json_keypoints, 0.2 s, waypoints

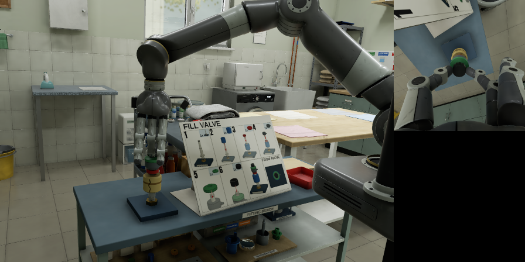R 418 536 981, 1 1 -100, -96 27 0, 28, tips 0 -27 176, 30 102 174, 0 24 178, -30 103 173. Camera -482 702 1259, 92 -31 -23, -31 -95 5
{"arm": {"points": [417.6, 535.6, 1101.1, 441.6, 529.8, 981.2, 395.2, 542.7, 980.9], "thumb": [0.0, -27.0, 175.6], "index": [30.3, 101.9, 174.1], "middle": [0.0, 24.4, 177.8], "ring": [-30.3, 103.2, 173.3]}}

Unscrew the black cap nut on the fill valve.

{"arm": {"points": [418.0, 534.3, 1101.8, 441.3, 537.3, 981.8, 394.9, 531.2, 981.8], "thumb": [0.0, -28.0, 175.6], "index": [30.3, 102.9, 174.1], "middle": [0.0, 25.4, 177.8], "ring": [-30.3, 104.2, 173.3]}}
